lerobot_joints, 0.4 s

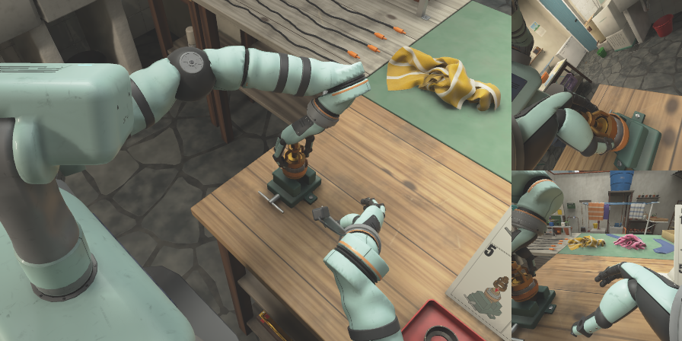R joints 31 37 -27 131 51 -89 115, 473 -83 129, 18 68 -71, 96 -26 0, 72, tips 12 -3 104, 18 81 105, 4 81 105. L joints 102 21 -102 46 -108 139 -38, 523 97 107, 0 -1 -100, 91 -42 0, 38, tips 13 -14 104, 18 -65 105, 3 -64 105. Torso joints 231. Base. Camera 62 -326 839, 40 48 -78, 72 -69 -6
{"right_j1.pos": 31.3, "right_j2.pos": 37.0, "right_j3.pos": -26.5, "right_j4.pos": 131.3, "right_j5.pos": 50.9, "right_j6.pos": -89.1, "right_j7.pos": 114.5, "right_grip.pos": 89, "right_thumb_x.pos": 12.4, "right_thumb_y.pos": -3.2, "right_thumb_z.pos": 104.5, "right_index_x.pos": 18.0, "right_index_y.pos": 81.1, "right_index_z.pos": 105.2, "right_middle_x.pos": 3.6, "right_middle_y.pos": 81.2, "right_middle_z.pos": 105.2, "left_j1.pos": 102.4, "left_j2.pos": 21.2, "left_j3.pos": -102.4, "left_j4.pos": 46.1, "left_j5.pos": -108.3, "left_j6.pos": 139.1, "left_j7.pos": -37.6, "left_grip.pos": 47, "left_thumb_x.pos": 12.8, "left_thumb_y.pos": -14.1, "left_thumb_z.pos": 104.4, "left_index_x.pos": 18.3, "left_index_y.pos": -65.3, "left_index_z.pos": 105.3, "left_middle_x.pos": 3.1, "left_middle_y.pos": -64.2, "left_middle_z.pos": 105.4, "t1.pos": 231.0, "forward.pos": 0.0, "left.pos": 0.0, "turn_left.pos": 0.0}

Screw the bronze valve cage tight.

{"right_j1.pos": 31.4, "right_j2.pos": 37.0, "right_j3.pos": -26.5, "right_j4.pos": 131.3, "right_j5.pos": 51.0, "right_j6.pos": -89.1, "right_j7.pos": 114.5, "right_grip.pos": 89, "right_thumb_x.pos": 12.5, "right_thumb_y.pos": -4.0, "right_thumb_z.pos": 104.4, "right_index_x.pos": 18.0, "right_index_y.pos": 81.2, "right_index_z.pos": 105.2, "right_middle_x.pos": 3.6, "right_middle_y.pos": 81.0, "right_middle_z.pos": 105.1, "left_j1.pos": 109.1, "left_j2.pos": 24.2, "left_j3.pos": -106.9, "left_j4.pos": 69.5, "left_j5.pos": -119.3, "left_j6.pos": 125.4, "left_j7.pos": -59.0, "left_grip.pos": 29, "left_thumb_x.pos": 14.9, "left_thumb_y.pos": -41.0, "left_thumb_z.pos": 97.5, "left_index_x.pos": 17.1, "left_index_y.pos": -46.2, "left_index_z.pos": 101.4, "left_middle_x.pos": 4.1, "left_middle_y.pos": -54.2, "left_middle_z.pos": 103.5, "t1.pos": 230.7, "forward.pos": 0.1, "left.pos": 0.0, "turn_left.pos": 0.0}
